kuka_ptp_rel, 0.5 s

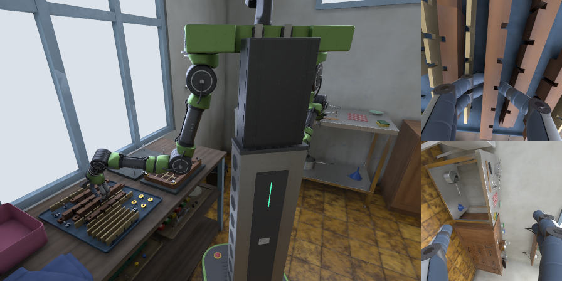R joints 48 3 131 0 -99 0, 433 -609 307, 65 -71 -28, 19 -21 96, 126, tips 0 -75 146, 12 74 147, -12 74 147. L joints 87 10 91 20 -66 149, 141 727 45, 0 1 -100, 53 85 0, 18, tips 0 17 145, 12 -18 147, -12 -19 147. Torso joints 620. Base. Camera -791 317 721, 91 -14 -40, -15 -99 -1

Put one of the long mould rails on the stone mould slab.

R: PTP_REL {A1 0.03, A2 0.01, A3 -0.05, A4 0.03, A5 0.02, A6 -0.02}
L: PTP_REL {A1 0.05, A2 -3.58, A3 6.02, A4 4.99, A5 0.96, A6 -9.20}
L: GRIP(3.4)
